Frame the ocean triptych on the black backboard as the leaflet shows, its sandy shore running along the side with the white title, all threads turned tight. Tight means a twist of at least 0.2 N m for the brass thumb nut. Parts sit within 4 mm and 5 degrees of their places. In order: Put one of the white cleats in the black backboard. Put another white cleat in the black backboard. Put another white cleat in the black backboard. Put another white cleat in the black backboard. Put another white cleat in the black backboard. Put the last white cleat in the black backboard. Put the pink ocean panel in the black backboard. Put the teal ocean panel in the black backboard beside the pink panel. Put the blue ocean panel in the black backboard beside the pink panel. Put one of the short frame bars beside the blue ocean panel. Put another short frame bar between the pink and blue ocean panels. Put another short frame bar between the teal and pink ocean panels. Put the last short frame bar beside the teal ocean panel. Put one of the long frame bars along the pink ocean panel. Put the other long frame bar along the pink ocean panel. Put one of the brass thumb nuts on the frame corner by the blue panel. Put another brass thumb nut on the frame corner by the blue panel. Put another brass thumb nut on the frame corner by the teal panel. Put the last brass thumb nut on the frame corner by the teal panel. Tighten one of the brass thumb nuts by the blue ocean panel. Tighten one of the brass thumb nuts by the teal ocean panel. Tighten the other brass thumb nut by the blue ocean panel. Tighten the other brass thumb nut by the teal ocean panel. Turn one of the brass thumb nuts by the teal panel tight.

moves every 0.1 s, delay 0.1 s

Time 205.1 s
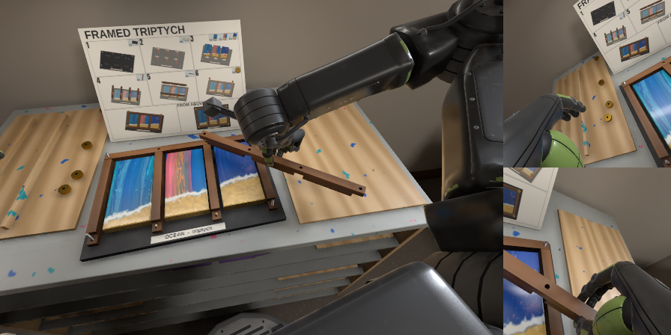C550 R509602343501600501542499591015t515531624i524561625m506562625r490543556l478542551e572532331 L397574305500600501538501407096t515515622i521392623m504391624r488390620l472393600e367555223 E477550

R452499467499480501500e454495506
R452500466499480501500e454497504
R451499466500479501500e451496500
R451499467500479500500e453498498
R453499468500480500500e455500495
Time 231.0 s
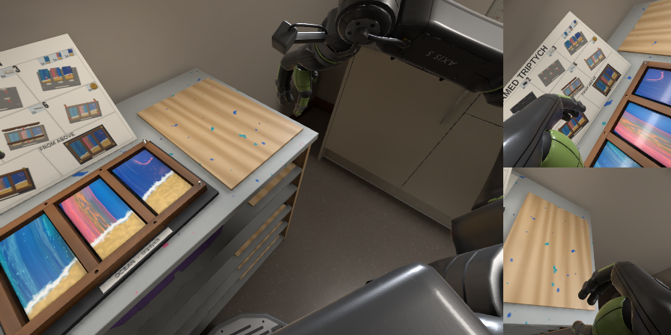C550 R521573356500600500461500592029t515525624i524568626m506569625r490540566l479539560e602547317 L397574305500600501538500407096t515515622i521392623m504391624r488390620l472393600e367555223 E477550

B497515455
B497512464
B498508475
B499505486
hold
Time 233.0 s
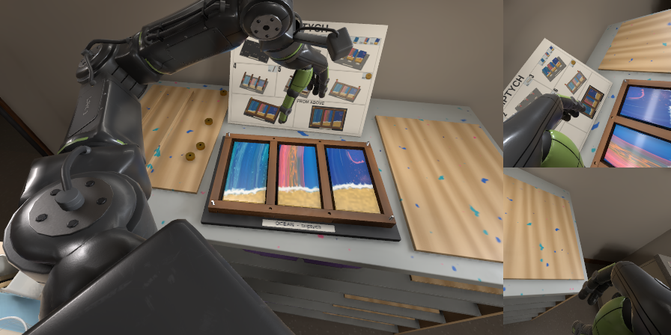C550 R621573257500600500572500569029t515525624i524568626m506569625r490540566l479539560e614547168 L529574354501600500427501431096t515515622i521392623m504391624r488390620l472393600e442555352 E546550

hold
hold
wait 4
Li501500500r500509502
Lt500498501i502502501m501501501r500540497l501520507
Lm502502501r501565472l505554499
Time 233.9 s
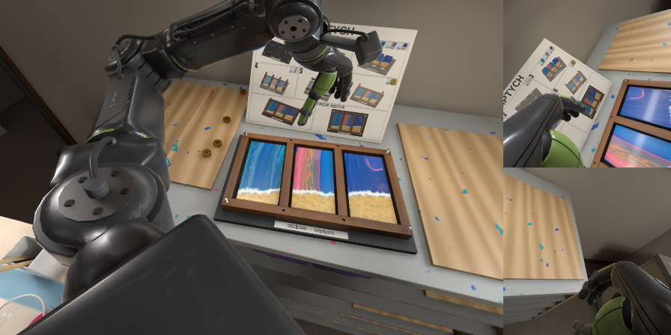C550 R623573251500600500576500565029t515525624i524568626m506569625r490540566l479539560e610547162 L535574352501600500424501435096t515515622i521392623m504391624r488392620l472393600e448555355 E549550

Lt500497501i502502501m502503501r502556451l507566473
Li501501501m501502501r502529451l506546455
Lr500506472l502516462
Lr501500491l501501484
Lr500500498
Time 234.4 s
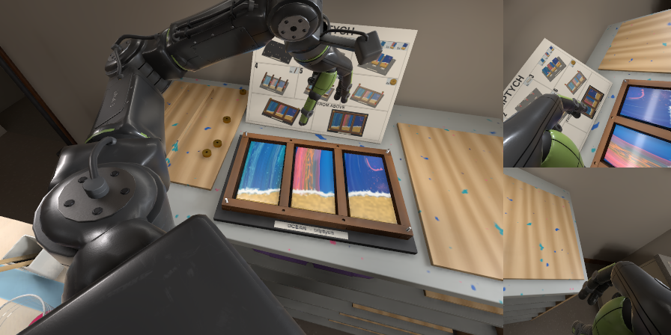C550 R623573251500600500576500565029t515525624i524568626m506569625r490540566l479539560e610547162 L535574352501600500424501435096t515512623i524393624m506393625r490460569l479462566e448555355 E549550

Lt500498501i500503501m500503500r501500499l501500498
L493502505500497500500r500500499
L483507513500492500500t500497501i500501500m500501500l500499497
L476510519500489500500t500494501i500502500m500501500
L474512521500489500500t500490502i500504501m500503500r500500498l500500498
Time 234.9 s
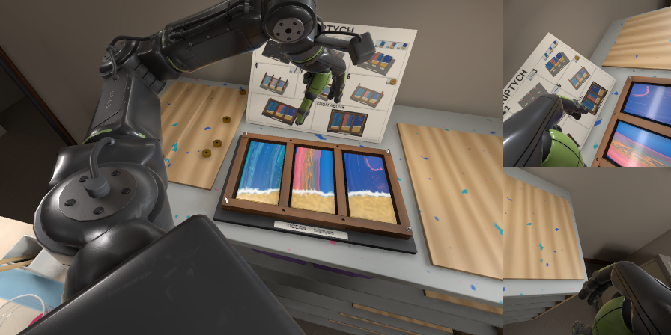C550 R622573251500600500576500565029t515525624i524568626m506569625r490540566l479539560e610547162 L532575355500600500428500431096t515510624i524396625m506396625r490460566l479461561e444556354 E549550

L475512521500489500500t499495501i500506501m500505500r500500499l500500499
L475511521500489500500t499497500i500506500m500505500
L475511520500488500500t500498499m500505500r500500501l500500501
L475511520500488500500i500503500m500505500
L475511520500488500500t500497500i500505500m500505500
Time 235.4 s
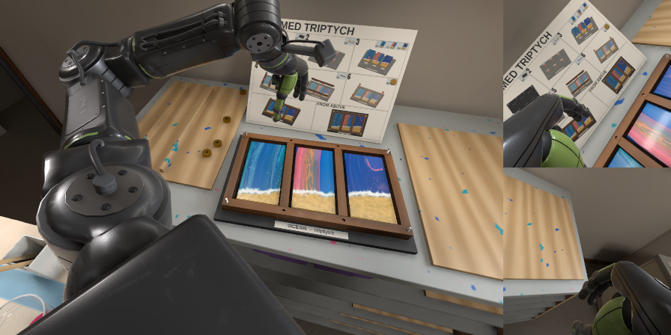C550 R623573251500600500576500565029t515525624i524568626m506569625r490540566l479539560e610547162 L518582367501600500444500417084t515502625i524404625m506401625r490460565l479461559e430555348 E549550

L475511520500489500500t500495500i500506500m500505500
L475511521500489500500t500494500m500505500
L475511521500488500500i500505500m500505500
L475511521501488500500t500495500i500505500m500505500
L475512520501489500500t500495500i500505500m500505500
